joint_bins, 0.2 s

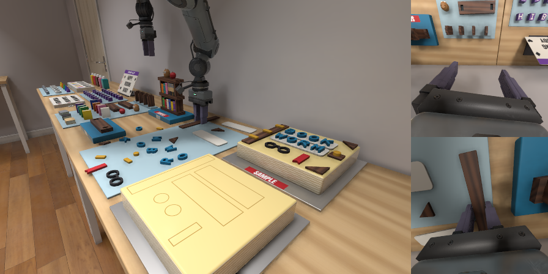R joints 60 12 -98 61 -63 -18 125, 479 -83 18, 0 0 -100, -20 98 0, 29. L joints -48 129 19 110 -49 12 138, 430 405 267, 0 0 -100, 0 100 0, 94. Torso joints 772. Base. Camera 89 -811 287, 45 80 -39, 87 -50 -1

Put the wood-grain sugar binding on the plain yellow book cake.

128 128 128 129 128 128 128 59 128 128 128 128 128 128 128 255 128 128 128 128
